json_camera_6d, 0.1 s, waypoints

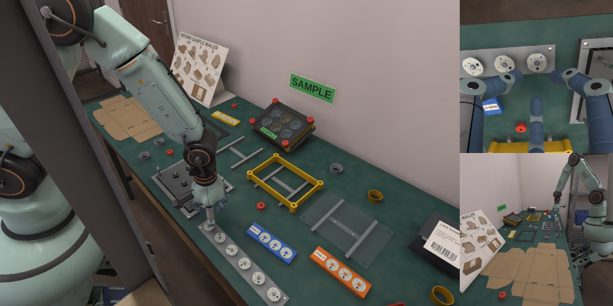R -54 177 762, 5 76 65, -12 -64 76, 38, tips 0 -27 147, 23 13 147, -23 13 147. Base. Camera 694, -4 -76 -65
{"arm": {"position": [-0.054, 0.177, 0.762], "rotation": [-0.992, 0.113, -0.062, -0.120, -0.644, 0.756], "gripper": 0.038, "thumb": [0.000, -0.027, 0.147], "index": [0.023, 0.013, 0.147], "middle": [-0.023, 0.013, 0.147]}, "base": [0.000, 0.000, 0.000]}

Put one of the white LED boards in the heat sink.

{"arm": {"position": [-0.054, 0.177, 0.762], "rotation": [-0.991, 0.120, -0.066, -0.128, -0.639, 0.759], "gripper": 0.039, "thumb": [0.000, -0.027, 0.147], "index": [0.024, 0.014, 0.147], "middle": [-0.023, 0.014, 0.147]}, "base": [0.000, 0.000, 0.000]}
